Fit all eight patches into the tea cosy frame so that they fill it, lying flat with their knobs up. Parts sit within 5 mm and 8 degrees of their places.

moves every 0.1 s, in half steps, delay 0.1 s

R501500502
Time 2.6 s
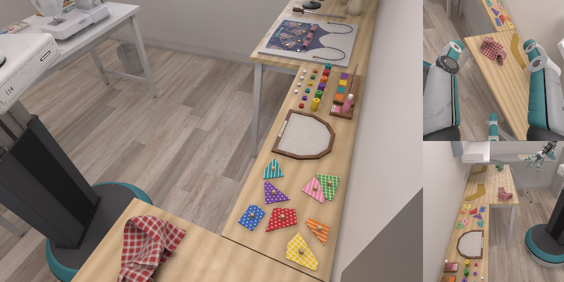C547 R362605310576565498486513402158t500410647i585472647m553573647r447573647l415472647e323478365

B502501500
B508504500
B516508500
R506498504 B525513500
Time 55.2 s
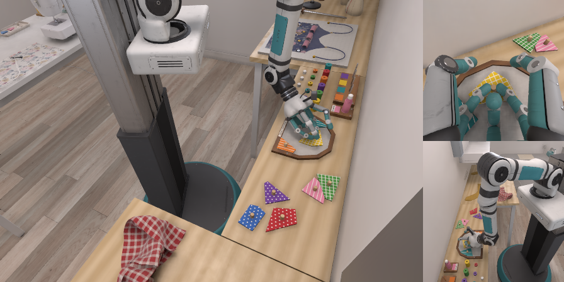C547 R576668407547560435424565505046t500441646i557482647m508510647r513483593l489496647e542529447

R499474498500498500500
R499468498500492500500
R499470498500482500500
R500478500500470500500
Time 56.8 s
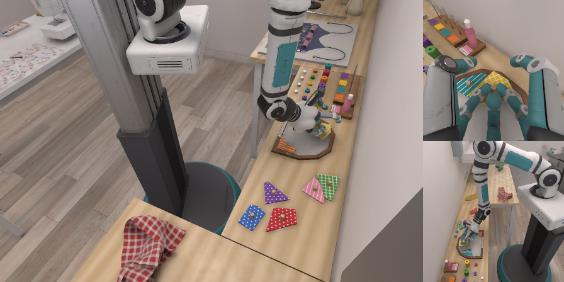C547 R582660411575560528475564428046t500441646i557482647m508510647r513483593l489496647e528521398

R508504498500452500500
R506510499500464500500
R503516501500478500500
R501520502502490499500
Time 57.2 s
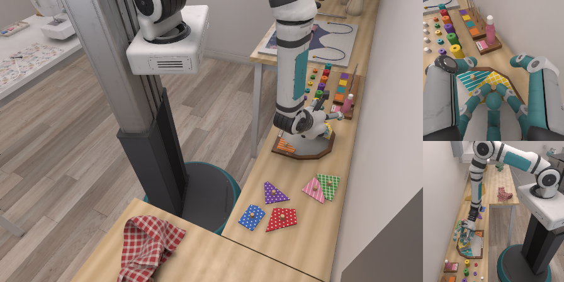C547 R583662411562560550499564423046t500441646i557482647m508510647r513483593l489496647e526524392

R500516500
R497512499500500500500
hold
R498500501
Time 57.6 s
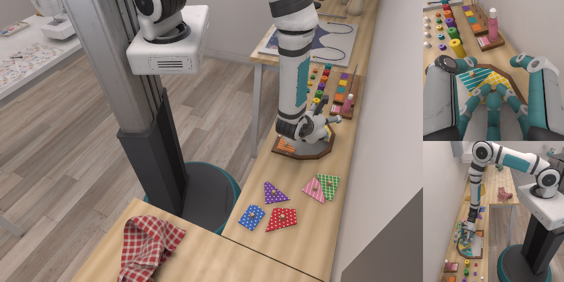C547 R583666411561560552501565424046t500441646i557482647m508510647r513483593l489496647e527529390

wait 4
R499500503
R499504503501502502500
R499504503
R499504503499502503500
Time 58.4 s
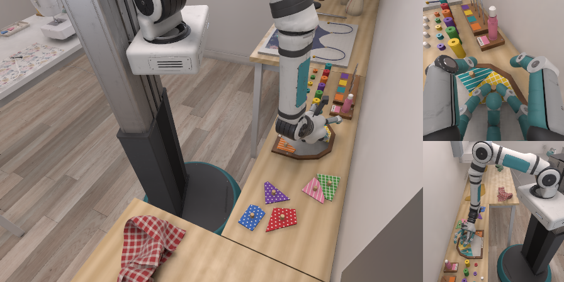C547 R583667411561560552500565424046t500441646i557482647m508510647r513483593l489496647e527529391

R498504501
R498504501
R501504502
R504502503
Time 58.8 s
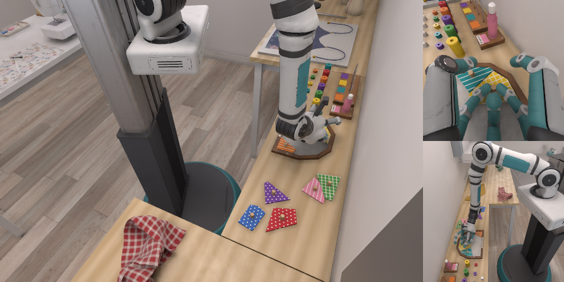C547 R583668412560561551499565424046t500441646i557482647m508510647r513483593l489496647e528530391

R504500503
R504498503
R501498502
hold
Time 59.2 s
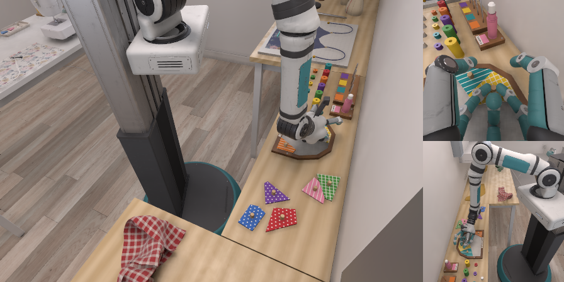C547 R584668412560561551499565424046t500441646i557482647m508510647r513483593l489496647e529530392

hold
Rm503505500l494498500
hold
Rm504505500
Rm504505500l494498500
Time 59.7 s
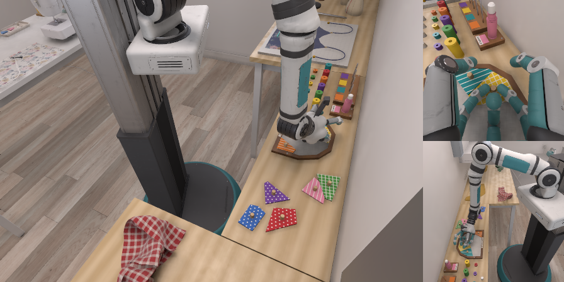C547 R584668412560561551499565424048t500441646i557482647m510513647r513483593l485495647e529530392

Rm502503500l497499500
hold
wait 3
R498492501
R497486499
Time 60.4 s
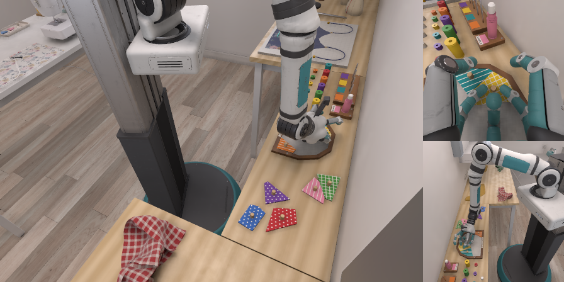C547 R584668412560561551499565424051t500441646i557482647m512516647r513483593l481493647e529530392

R495478496
R491476491500504500500
R479480472499516498500
R467486452499528498500
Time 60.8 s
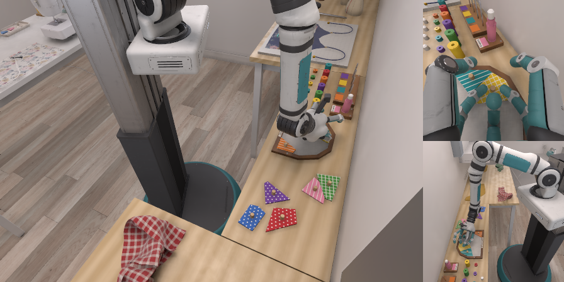C547 R584664411561561550498565424051t500441646i557482647m512516647r513483593l481493647e527527392

R451492431499540498500
R440496414499550498500
R436500405500556500500
R434500401500560500500
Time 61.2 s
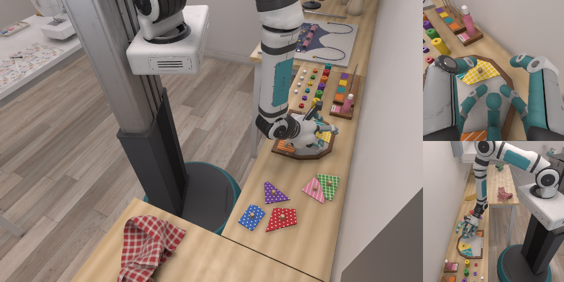C547 R574663396573561530477564427051t500441646i557482647m512516647r513483593l481493647e520524384

R434498401500560500500
R436498400500560500500
R438498401497560499500
R438500401497560499500
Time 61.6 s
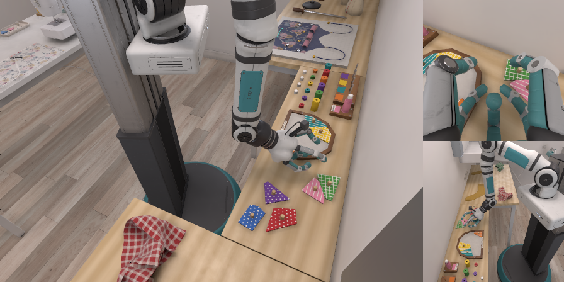C547 R560663373579561496448565445051t500441646i557482647m512516647r513483593l481493647e510523375

R438500401498560501500
R438498401500560500500
R442498404500558500500
R447498413498554501500
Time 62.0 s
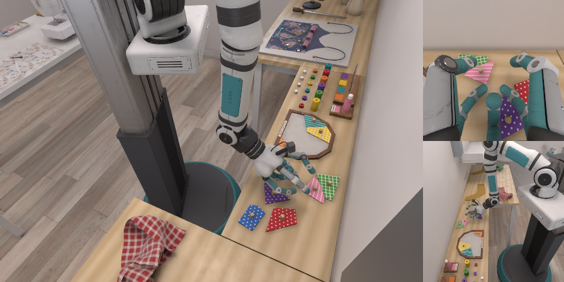C547 R546663350570561462429565473051t500441646i557482647m512516647r513483593l481493647e504523371

R460500431497544499500
R473500451497532499500
R486502473498518501500
R495502489
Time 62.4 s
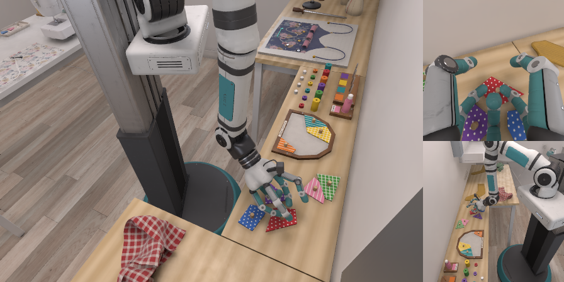C547 R536663333554560441424565497051t500441646i557482647m512516647r513483593l481493647e503524370

R499500498500502500500
hold
hold
hold
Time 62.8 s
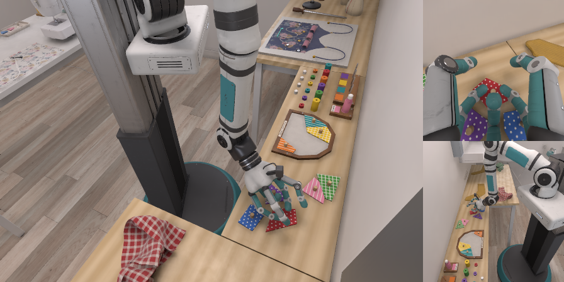C547 R536664332551560439424565500051t500441646i557482647m512516647r513483593l481493647e504524370

hold
hold
R499498503
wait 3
R498508501
R498518501
R498520501
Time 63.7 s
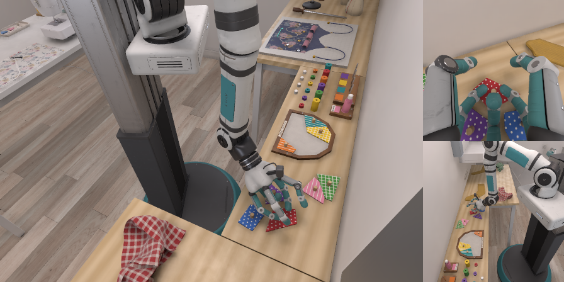C547 R536664332551560439424565499051t500441646i557482647m512516647r513483593l481493647e504525370

R498520501
R496516502
R498510501
R499504503
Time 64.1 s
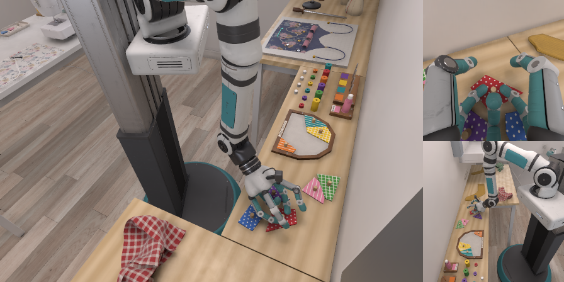C547 R536669332552560439424565499051t500441646i557482647m512516647r513483593l481493647e505530368

hold
hold
hold
Rm496495500l505502500
hold
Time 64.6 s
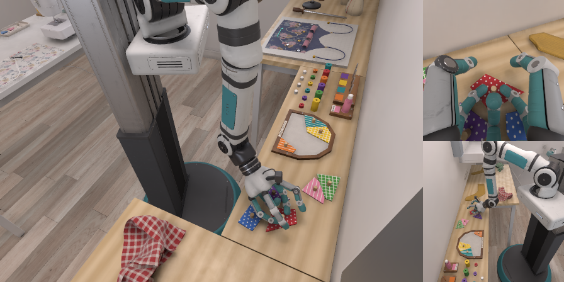C547 R536670332551560439424565499051t500441646i557482647m512516647r513483593l481493647e505530368

Rl505502500
Rm497496499l505502499
Rm498497500l503501500
hold
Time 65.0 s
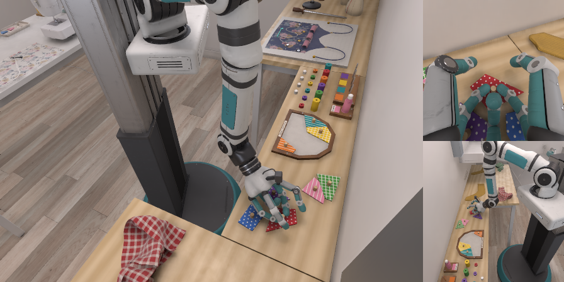C547 R536670332551560439424565499047t500441646i557482647m508511647r513483593l487496647e505530368

Rm498498500l503501500
Rm497497499l504502499
Rm496497498l505503498
Rm495496497l505503497
Rl506504496
Rm494496496l505504496
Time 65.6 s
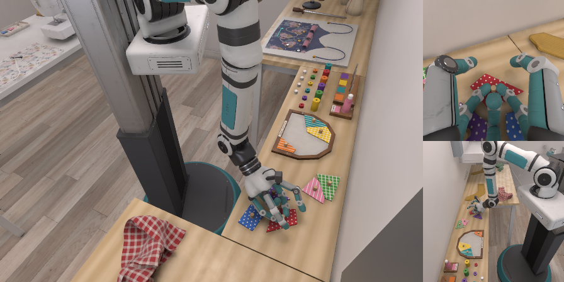C547 R536670332551560439424565499046t500441646i557482647m508510647r513483593l488496647e505530368

hold
R498490501
R499480503
R499470507500498500500
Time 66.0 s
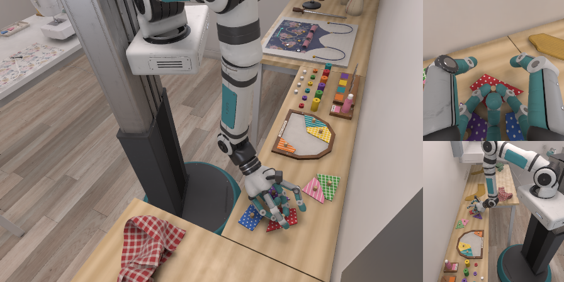C547 R536668332551560439424565499045t500441646i557482647m507510647r513483593l488496647e505530368

R501466515500496500500
R509468536500488500500
R517476561500478500500
R525486588500468500500
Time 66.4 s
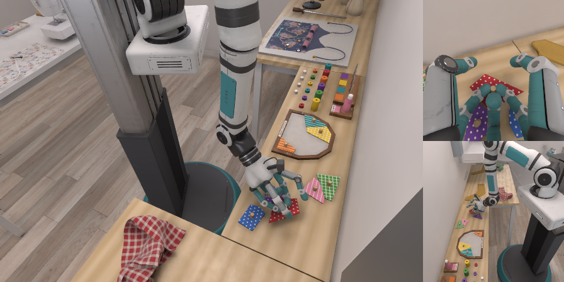C547 R538662338555561443424564494045t500441646i557482647m507510647r513483593l488496647e504523371

R532494607499460498500
R535498617499458498500
R537500620500456500500
R537500620502456499500
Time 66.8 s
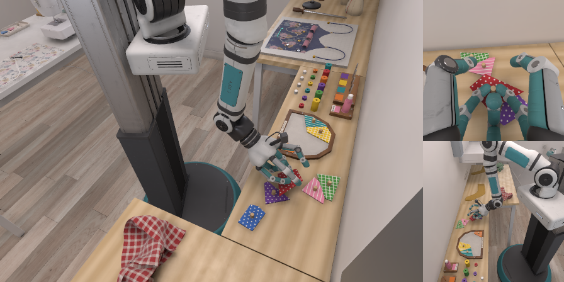C547 R545661362569560461429564472045t500441646i557482647m507510647r513483593l488496647e509523375

R537498620502456499500
R539498620500454500500
R539498620499454498500
R539500620501456497500
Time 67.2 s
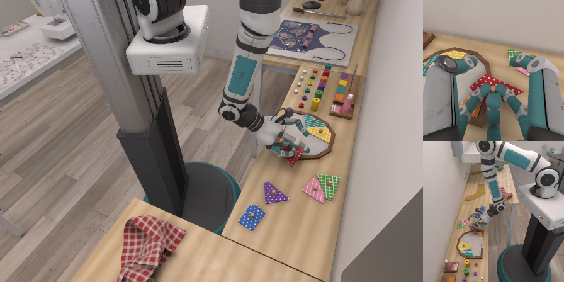C547 R555661389578561486442564450045t500441646i557482647m507510647r513483593l488496647e519523383

R538500618502456499500
R537498616502456499500
R537498612502458499500
R531502592500464500500
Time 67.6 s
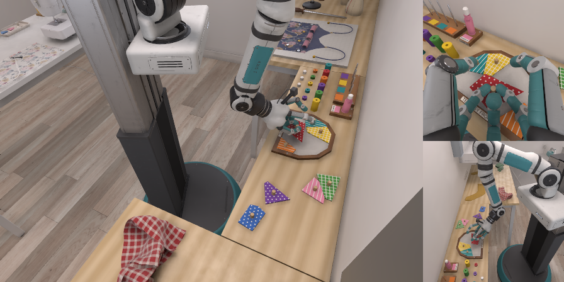C547 R563661415579560512461565434045t500441646i557482647m507510647r513483593l488496647e529524396

R524506569500474500500
R511512539502484499500
R504516516502492499500
R500516504
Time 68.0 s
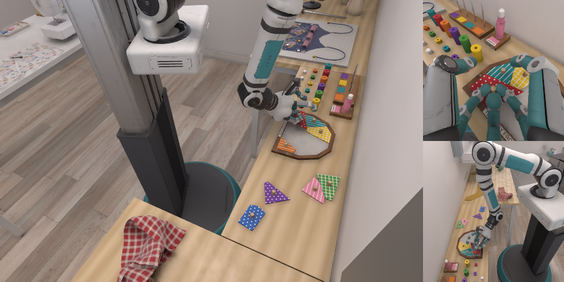C547 R567663429576560526473565429045t500441646i557482647m507510647r513483593l488496647e534525406

R500512500
hold
hold
R497498499
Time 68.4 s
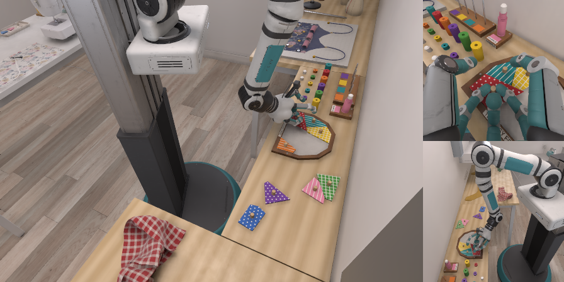C547 R568666429576560526473565429045t500441646i557482647m507510647r513483593l488496647e535528406

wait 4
R498498496
hold
hold
hold
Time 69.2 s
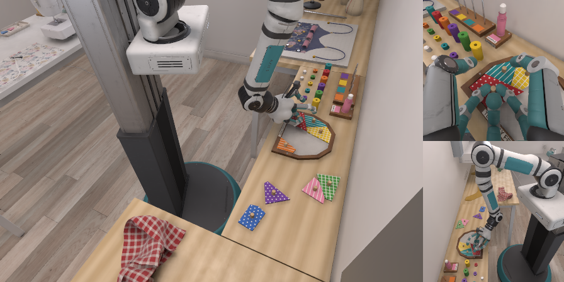C547 R568666429576560526473565429045t500441646i557482647m507510647r513483593l488496647e535528406

R498500501
R498500501498500501500
R498500501
R498502501501500502500
R498504501
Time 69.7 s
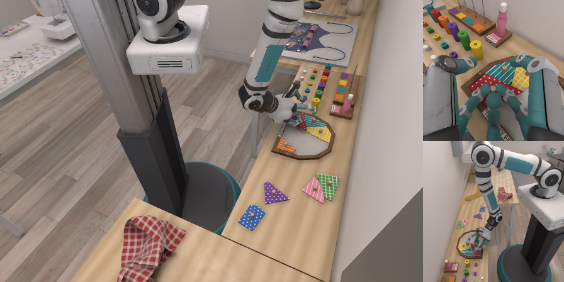C547 R568666429575561526473564428045t500441646i557482647m507510647r513483593l488496647e535528406

R500504500
R497504499
R497504499
R499502503
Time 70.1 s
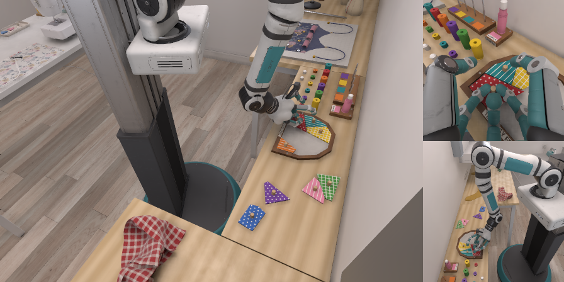C547 R568667429575561526472564429045t500441646i557482647m507510647r513483593l488496647e536529406

R500502504
R500502504
R500500504500498500500
hold
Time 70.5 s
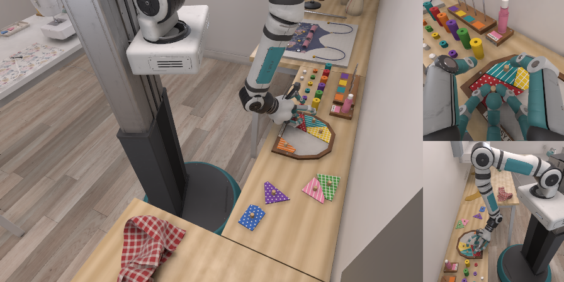C547 R568668430575561526472564429045t500441646i557482647m507510647r513483593l488496647e536530407

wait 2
Rm503505500l494498500
hold
Rm504505500
Rm504505500l494498500
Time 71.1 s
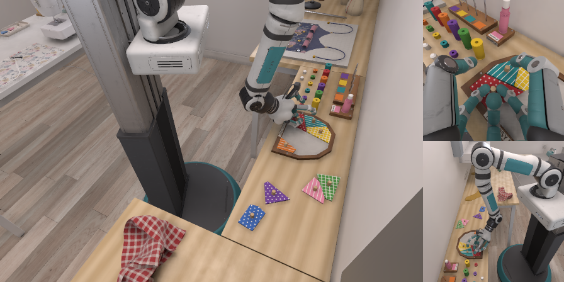C547 R568668430575561526473564428047t500441646i557482647m508513646r513483593l485495647e537530407

Rm503503500l497499500
Rm502501500l499499500
hold
hold
hold
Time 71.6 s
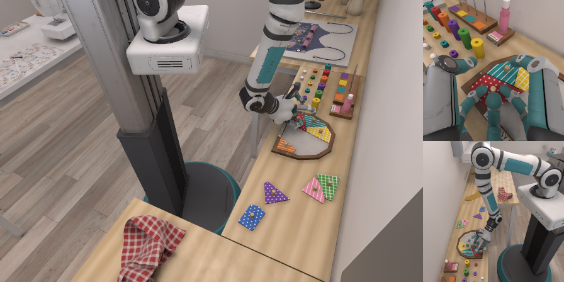C547 R568668430575561526473564428051t500441646i557482647m512516646r513483593l480493647e537530407

R500492500
R499486498
R497480495
R499476485499504498500
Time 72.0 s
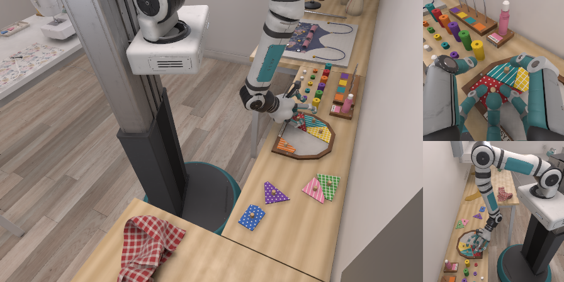C547 R568666430575561527473564428051t500441646i557482647m512516646r513483593l481493647e536528407

R502480461499510498500
R505486435500516500500
R509492408502522499500
R510498387501526497500
